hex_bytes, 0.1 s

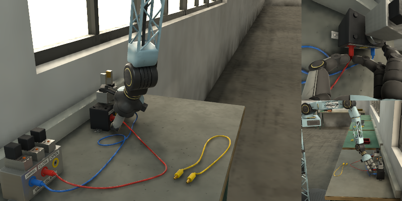R -114 469 1103, -30 76 58, 33 -49 81, 4, tips 0 -17 159, 30 96 175, 0 11 158, -30 96 176. Camera 514, 0 34 94, 100 0 0

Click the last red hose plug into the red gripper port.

7D67F67E3800800800FFF800800800800800800800800800800800800
